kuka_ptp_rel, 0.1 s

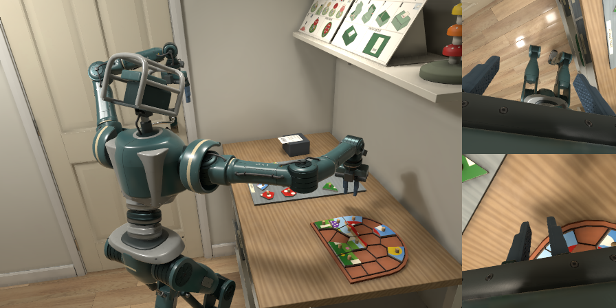R joints 106 83 -108 74 -87 81 -10, 421 -609 85, 12 -1 -99, 0 -100 1, 25. L joints 153 31 -120 90 -39 99 -131, 385 158 389, 0 0 -100, 0 -100 0, 110. Torso joints 357. Base. Camera -760 -851 834, 75 49 -44, 52 -85 -7

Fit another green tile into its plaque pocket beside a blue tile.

R: PTP_REL {A1 0.01, A2 -3.49, A3 -1.64, A4 -1.03, A5 1.32, A6 -0.45, A7 1.61}
